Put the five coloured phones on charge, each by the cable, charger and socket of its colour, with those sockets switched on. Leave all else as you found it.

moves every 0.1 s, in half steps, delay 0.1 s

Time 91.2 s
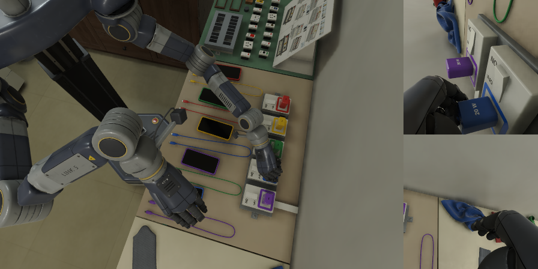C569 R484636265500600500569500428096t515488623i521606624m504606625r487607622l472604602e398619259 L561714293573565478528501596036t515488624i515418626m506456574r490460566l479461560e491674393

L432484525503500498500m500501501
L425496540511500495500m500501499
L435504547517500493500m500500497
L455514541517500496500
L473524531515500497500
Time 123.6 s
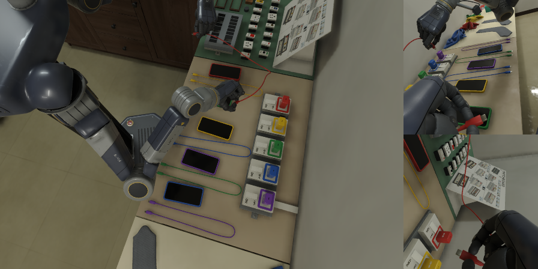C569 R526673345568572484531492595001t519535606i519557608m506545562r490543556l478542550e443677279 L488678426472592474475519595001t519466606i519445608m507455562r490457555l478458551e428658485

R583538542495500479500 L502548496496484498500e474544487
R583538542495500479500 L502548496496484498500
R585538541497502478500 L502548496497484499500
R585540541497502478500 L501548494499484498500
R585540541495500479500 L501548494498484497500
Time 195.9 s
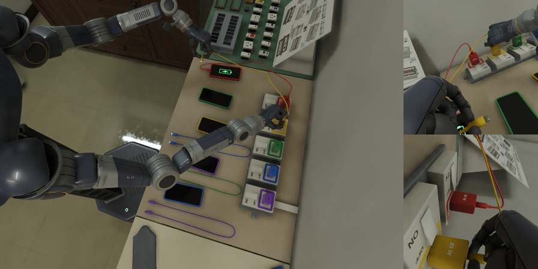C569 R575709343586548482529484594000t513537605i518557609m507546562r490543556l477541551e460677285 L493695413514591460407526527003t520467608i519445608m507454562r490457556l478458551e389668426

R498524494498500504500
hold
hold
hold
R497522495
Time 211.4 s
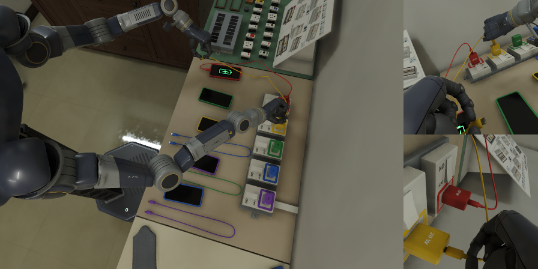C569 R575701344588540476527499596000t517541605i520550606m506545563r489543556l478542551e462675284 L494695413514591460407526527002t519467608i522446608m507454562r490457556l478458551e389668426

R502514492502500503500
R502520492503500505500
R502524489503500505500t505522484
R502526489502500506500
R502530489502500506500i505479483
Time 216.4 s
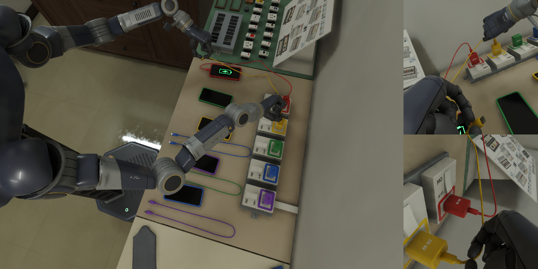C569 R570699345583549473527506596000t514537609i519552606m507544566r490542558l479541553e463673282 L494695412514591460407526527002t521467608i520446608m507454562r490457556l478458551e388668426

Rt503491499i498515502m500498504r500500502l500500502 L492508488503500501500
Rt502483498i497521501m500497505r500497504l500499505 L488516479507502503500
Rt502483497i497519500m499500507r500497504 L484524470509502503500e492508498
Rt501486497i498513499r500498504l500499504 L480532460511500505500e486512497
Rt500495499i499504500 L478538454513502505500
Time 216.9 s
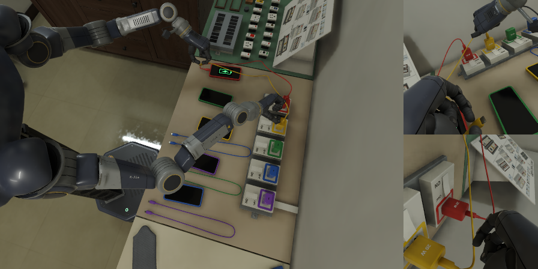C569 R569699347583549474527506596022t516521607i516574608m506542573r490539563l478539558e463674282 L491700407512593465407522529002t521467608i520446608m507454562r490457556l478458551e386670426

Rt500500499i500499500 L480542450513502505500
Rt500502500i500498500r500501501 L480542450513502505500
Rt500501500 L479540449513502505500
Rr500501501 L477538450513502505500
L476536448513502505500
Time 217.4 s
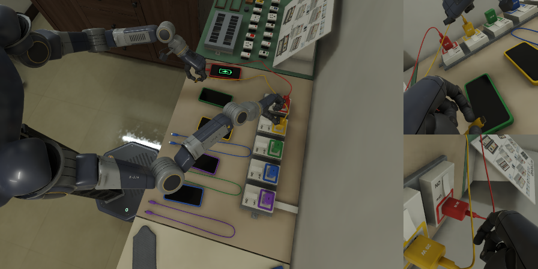C569 R569699347583549474527506596025t516519606i516575607m506543575r490540565l478539560e463674282 L486712394506597478406514533002t521467608i520446608m507454562r490457556l478458551e382676423

L477534445513502505500
L477532445513502505500e500508490
L477530445515502504500e502506492
L477530445512502504500
L479528452511502505500
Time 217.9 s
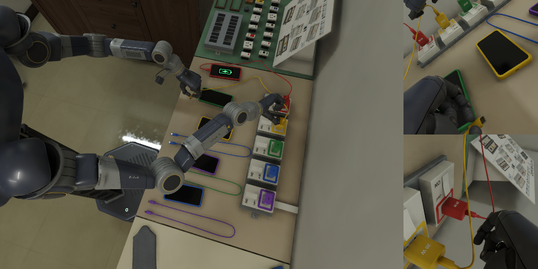C569 R569699346583549474527506596025t516519606i516575607m506543575r490540566l478539560e463673282 L479721380501600491407505536002t521467608i520446608m507454562r490457556l478458551e381679420

L482526464509500503500
L489522474507500503500t501487491i501510494
L493518486
L497516495
L497510499
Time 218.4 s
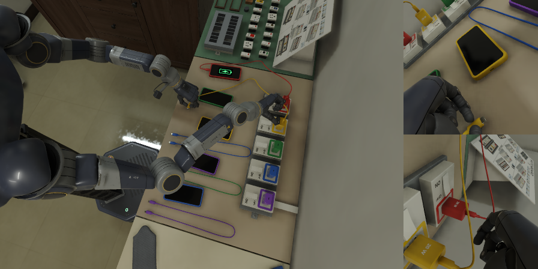C569 R569699346583549474527506596025t516519606i516575607m506543575r490540566l478539560e463674282 L476728373499600497407500536002t522467607i519445609m507454562r490457556l478458551e381682416

L497506499t500491495i501508496
L497502499502500499500t500497498i501503498
Lt500501500i500500499
Lt500503500i500498499
Lt500505501i500497500
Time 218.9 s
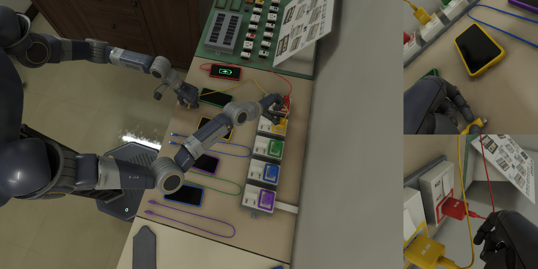C569 R569699346583549474527506596025t516519606i516575607m506543575r490540566l478539560e463674282 L476729373499600497407500536003t522468607i519445608m507454562r490457556l478458551e381683415

Lt500505500i499494500m500500501
Lt498504500i499491500m500501505r500500503l500500503
Lt497501499i499493499m500502507r500502506l500501504
Lm500502507r500501504l501502506
Lt498499500m500501507r500502506l501501503
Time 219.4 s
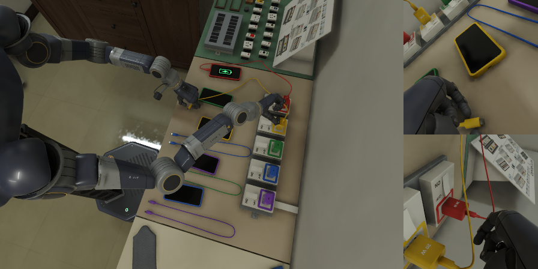C569 R569699346583549474527506596025t516519606i516575607m506543575r490540566l478539560e463674282 L476729373499600497407500536012t520473607i518435608m507456568r490458560l477459554e381683415

Lt498499500l501500502
Lm500500503r500502503l500500502
Lr500500502
Lm500500501
Lr500500501l501500501
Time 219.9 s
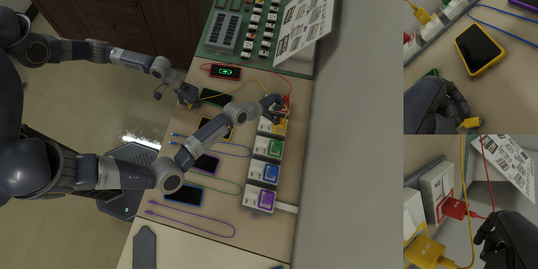C569 R569699346583549474527506596025t516519606i516575607m506543575r490540566l478539560e463674282 L476729373499600497407500536011t517472607i517435608m507457573r490460565l478460558e381683415

L499494498
L500490500498500501500
L499484506494500502500l500501501
L498480511488500504500
L498482521477500509500
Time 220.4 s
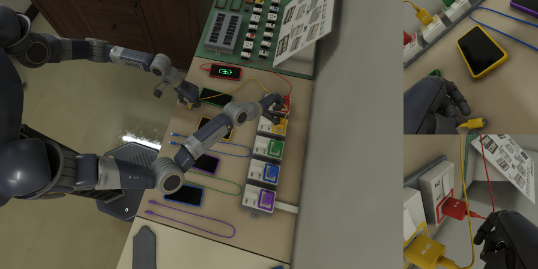C569 R569699346583549474527506596025t516519606i516575607m506543575r490540566l478539560e463674282 L476727373498600494407500536011t517472607i517435608m507457574r490460566l479461559e381682416

L497488531467500513500
L498490536464500515500
L498492533463500513500
L499494523472500509500
L499496513483500507500
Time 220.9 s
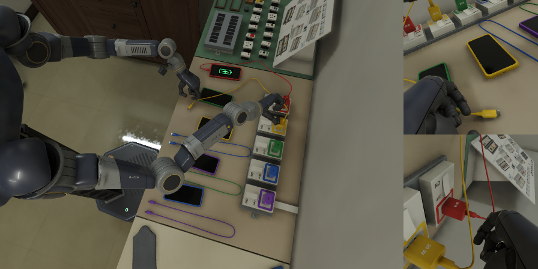C569 R569699347583549474527506596025t516519606i516575607m506543575r490540566l478539560e463674282 L476724381486592464407500536011t517472607i517435608m507457574r490460566l478461560e382680418

hold
L498498501
L497498499500500500500
hold
hold
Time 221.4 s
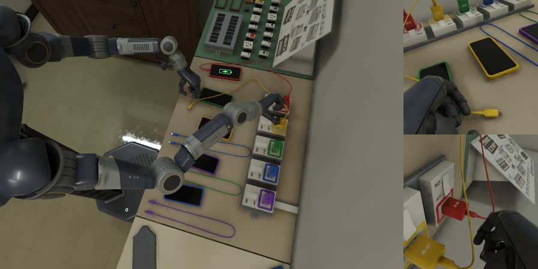C569 R569699346583549474527506596025t516519606i516575607m506543575r490540566l478539560e463674282 L476723382484590459407500536011t517472607i517435608m507457574r490460566l478461560e383680418

L499502496501504497500
L499502491500508493500
L500504483500516486500
L501506477501522480500e505502494
L502506472501526477500
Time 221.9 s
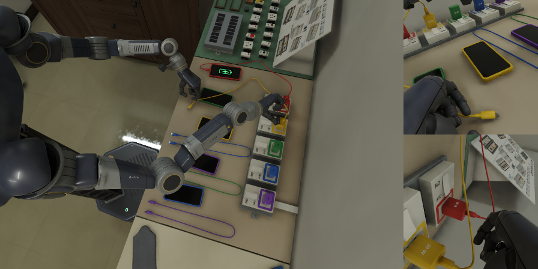C569 R569699346583549474527506596025t516519606i516575607m506543575r490540566l478539560e463674282 L476724379488591461411507545011t517472607i517435608m507457574r490460566l478461560e383681417

L502508472503526476500
L502510474502524479500
L502510479502522482500
L500512486499514488500
L499514491500508493500
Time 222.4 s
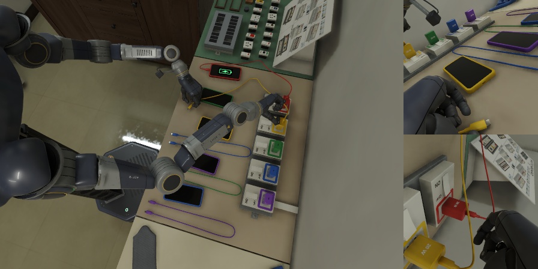C569 R569699346583549474527506596025t516519606i516575607m506543575r490540566l478539560e463673282 L478727373497593464426522564011t517472607i517435608m507457574r490460566l478461560e385682414

L498514497
L497512499
L497510499
L499508498
hold
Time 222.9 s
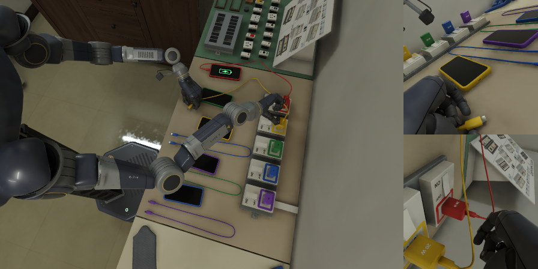C569 R569699346583549474527506596025t516519606i516575607m506543575r490540566l478539560e463673282 L478730372498593464428524565011t518471606i517435608m507457574r490460566l478461560e385683412

Lt500496500i501504500
Lt500495500i501505500
hold
Li500505500
Li500505500
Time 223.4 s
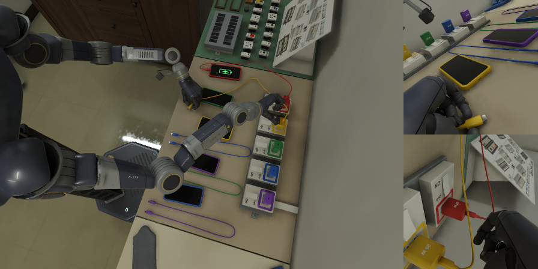C569 R569699347583549474527506596025t516519606i516575607m506543575r490540566l478539560e463673283 L478730373498594465428523565006t519469607i518439608m507457574r490460566l478461560e385683413

Lt499497500i500505500
Lt499497500i501505500
Lt499497498i501504498
Lt501488493i503512492m500500498r500499498l501499498
Lt502479487i504519485m500500497r500500497
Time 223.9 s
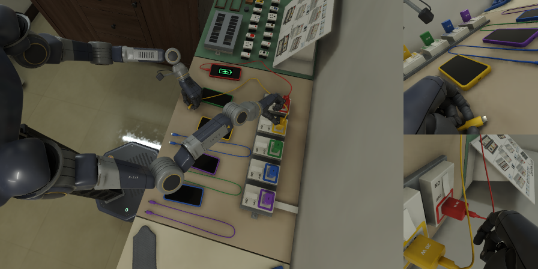C569 R569699346583549474527506596025t516519606i516575607m506543575r490540566l478539560e463673282 L478731372498593464428523565001t518466606i518444608m507457574r490460566l479461559e385683412

Lt502477486i505521483m500500497l501500497
Li505523482m500500497r500500497l500500497
Lt503477487i506523482m500500497r500500497
Lm500500497r500500497l500500498
Lm500500497r500500497l501499498
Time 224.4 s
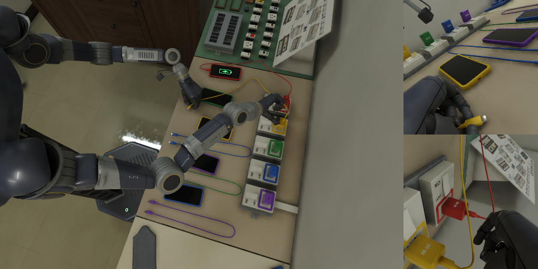C569 R569699346583549474527506596025t516519606i516575607m506543575r490540566l478539560e463673282 L478731372498593464428524565000t518465605i518444609m507457569r490460561l479460555e385683412

hold
Li506523481m500500497r500499497l500499498
L497500499
L497496499m500500497l500500498
L499490498
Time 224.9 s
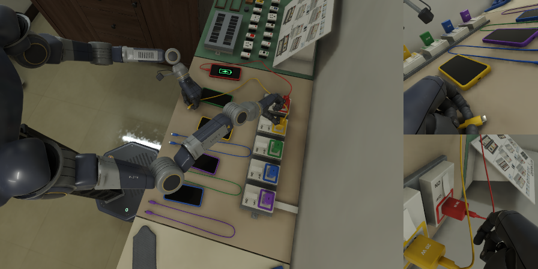C569 R569699346583549474527506596025t516519606i516575607m506543575r490540566l478539560e463673282 L478731372498593464428524565000t518465606i518444609m507457565r491459558l479459553e385683412

L499482498t502481489i505521484m500499498r499499498l500499498
L497474499t501485493i504517488m500499498
L497470499t501490496i503514491
L497474499i503513491m500499499r500498499l500499499
L499482498
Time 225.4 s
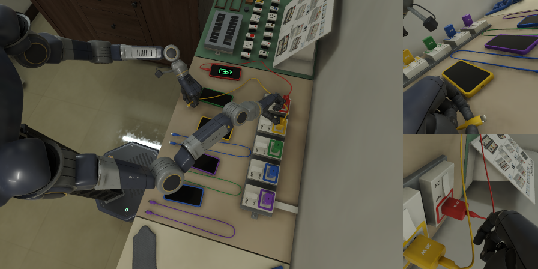C569 R569699346583549474527506596025t516519606i516575607m506543575r490540566l478539560e463673282 L478725372498593464428524565000t518465606i519444609m507456562r490458556l478458551e385683413

L499490498
hold
hold
R491496497503502508500t500503500i500497500 L498496497500492500500e496500505
R481492496504506517500t500506499i501494499m500500499r500500499l501500499 L497494495501482502500
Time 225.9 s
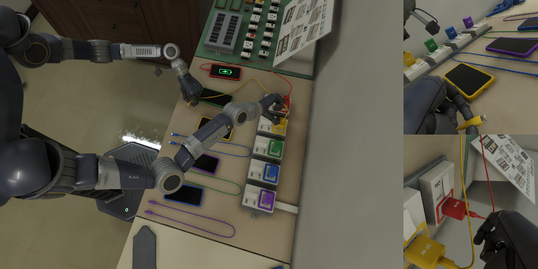C569 R568699346582551473528506596024t516520606i516574607m506543575r490540566l478539560e463673282 L478723372499593464426524563001t518465606i519444608m507455562r490457555l478457550e384682414

R464488493508510529500t500502500i500498500m501500500r499500500l501500500 L496488491503468505500
R447488490512514542500t501506498i501493498m500500498r500500499l501500499 L498482487505456507500
R438490487514516551500t501499501i500502501m500500501r500500501l500500501 L497480482503446508500t502489495i503513491m500500501r500500501l500501501
R434496485516518555500m500500501 L497480478503440508500t502486493i503515489
R434500485518518558500t500497501m500500501 L499484474503438508500t502484492i504517487
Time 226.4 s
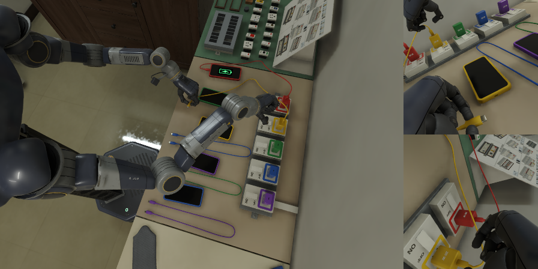C569 R553698344551581472537508592018t517524606i517571608m506543574r490540566l479539560e465672282 L478719368508595469405517527001t518465606i519444608m507455562r490457556l478458551e375688411

R435506484521518558500e510486500 L502490472501438509500t503481490i505519485
R435508484521520558500 L504496471501438509500t503479488i505521483
R438512480522520556500 L502498472501436509500t504477486i506522481
R444522483523518555500 L501498473500436510500
R451536485524518556500 L501500473498438508500i506522482
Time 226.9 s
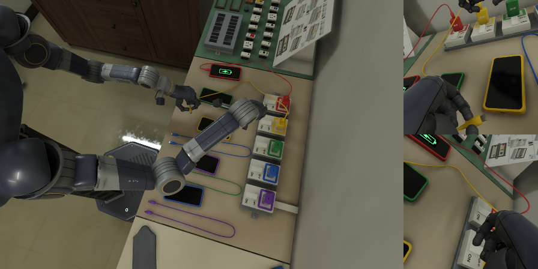C569 R536701340503599485547512588020t517522606i517572608m506543575r490540566l479539560e465671281 L479718361516596475404509474000t518465606i519445608m507455563r490457556l478458551e375694398

R462552487526520555500 L502506474497438507500e553494478
R470562489526520552500 L502512479496436508500
R475562488526516548500 L501518484496436508500
R479556490522514543500 L500524486495438506500
R483542493517512532500 L498524487493440505500t503481490i505519486m500500499r500500499
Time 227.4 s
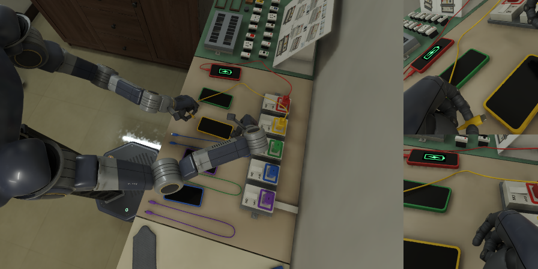C569 R524718338451586515555517582020t517522606i517572608m506543575r490540566l479539560e464672282 L480722355521596484440500420000t518465606i519445608m507455563r490457556l478458551e391693388

R488524496510508518500 L498524490493444505500t502485493i504516489m500499498r499499498l500499499
R493510497505504507500 L499524491493456505500t502490495i503512492
L498524494495470503500t501490496r500500499
L499518498498484501500m500501501
L498510501
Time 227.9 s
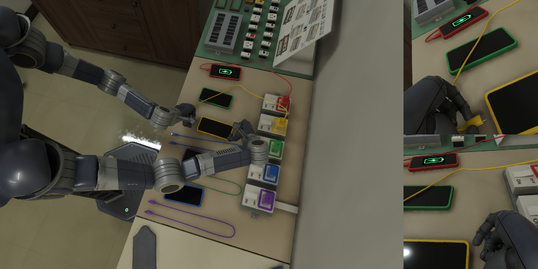C569 R523721338445580522556517581020t517522606i517572608m506543575r490540566l479539560e465672282 L480728353523596488472494404002t518466606i519445608m507454561r490457555l477457550e399690381

L498504501
hold
hold
Lt502489495i503511493r500500501l501501501
hold
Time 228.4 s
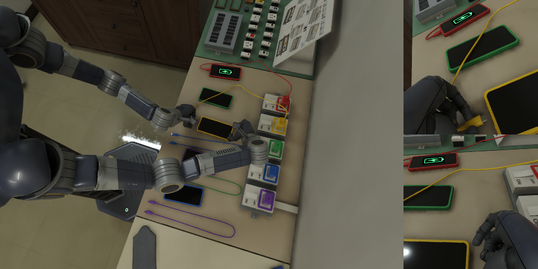C569 R523721338445581521556517581020t517522606i517572608m506543575r490540566l479539560e464672282 L480729353523596488472494404001t518466607i519445608m507455562r490457555l477457550e399690381

hold
hold
R496498501
R495498503 L497500502
hold
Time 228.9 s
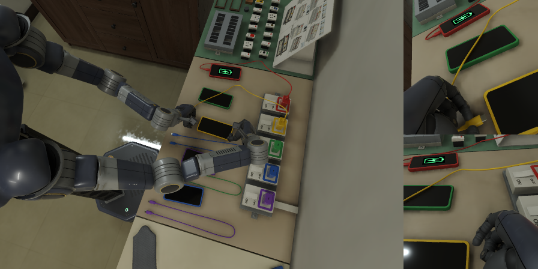C569 R523721338445581521556517581020t517522606i517572608m506543575r490540566l479539560e464672282 L480729353524596488472494404001t519466607i519445608m507455562r490457556l478458551e399690381

hold
hold
R496500498497510499500 L499504503501502504500
R493502497496520498500 L501508504500504507500
R491504497492534496500 L502508503498506508500
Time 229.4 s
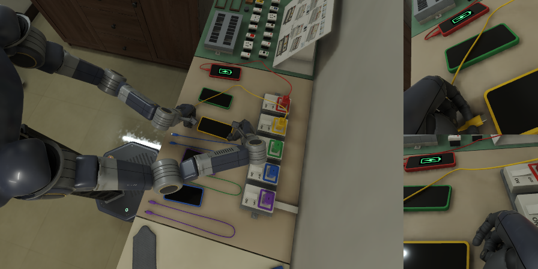C569 R523722338446581523561518577020t517522606i517572608m506543575r490540566l479539560e463674281 L480730354521597488471494404001t519466607i519445608m507455562r490457556l478458551e399690381

R489506498491546494500 L501506502500504507500
R487506499490550492500
R487506499490550492500
R487506499491550494500 L498498501
R487508499491548494500
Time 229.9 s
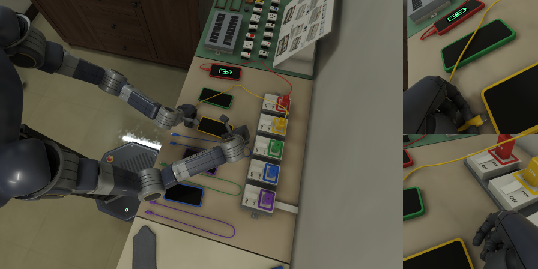C569 R521724337467587537591519537020t517522606i517572608m506543575r490540566l479539560e444691277 L480731354517598487469493405001t519466607i519445608m507455562r490457556l478458551e400689381

R488514501492538496500
R488520504495526496500
R488520504
R491518501
R493516500500500500500
